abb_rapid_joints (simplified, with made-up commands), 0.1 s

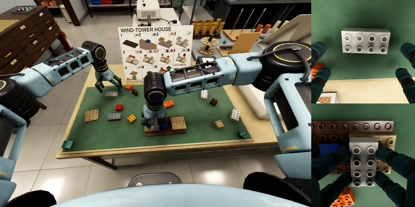R joints 98 22 -105 114 91 -75 -1, 365 -15 64, 1 2 -100, -3 100 2, 24, tips 18 -19 130, 19 21 130, -19 20 131, -19 -20 130. L joints 84 31 -89 62 86 -85 -62, 594 215 54, 0 0 -100, 6 100 0, 87, tips 18 52 131, 19 -52 131, -19 -51 131, -19 52 131. Torso joints 642. Base. Head -4 54. Camera 127 -4 532, 58 -4 -81, -7 -100 0
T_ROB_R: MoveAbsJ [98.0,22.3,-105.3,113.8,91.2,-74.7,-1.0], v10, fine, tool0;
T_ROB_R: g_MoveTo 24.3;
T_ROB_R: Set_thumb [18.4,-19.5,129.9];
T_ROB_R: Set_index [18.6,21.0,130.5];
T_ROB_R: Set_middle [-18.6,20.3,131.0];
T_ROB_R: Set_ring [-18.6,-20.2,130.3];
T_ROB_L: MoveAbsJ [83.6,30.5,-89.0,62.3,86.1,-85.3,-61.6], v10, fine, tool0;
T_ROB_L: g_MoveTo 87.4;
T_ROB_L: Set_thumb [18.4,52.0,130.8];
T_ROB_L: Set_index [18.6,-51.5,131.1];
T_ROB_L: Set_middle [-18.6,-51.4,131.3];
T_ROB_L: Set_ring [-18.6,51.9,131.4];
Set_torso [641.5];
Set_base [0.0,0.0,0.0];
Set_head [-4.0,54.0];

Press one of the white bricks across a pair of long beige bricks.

T_ROB_R: MoveAbsJ [97.8,23.0,-105.5,114.1,91.2,-74.6,-1.6], v30, fine, tool0;
T_ROB_R: g_MoveTo 9.6;
T_ROB_R: Set_thumb [18.4,9.8,115.2];
T_ROB_R: Set_index [18.6,-24.7,97.6];
T_ROB_R: Set_middle [-18.6,-26.5,96.1];
T_ROB_R: Set_ring [-18.6,23.9,99.8];
T_ROB_L: MoveAbsJ [82.8,30.1,-89.2,61.4,85.8,-84.4,-63.3], v40, fine, tool0;
T_ROB_L: g_MoveTo 77.5;
T_ROB_L: Set_thumb [18.4,46.0,130.8];
T_ROB_L: Set_index [18.6,-46.5,131.1];
T_ROB_L: Set_middle [-18.6,-47.4,131.2];
T_ROB_L: Set_ring [-18.6,47.9,131.4];
Set_base [-0.1,0.1,0.0];
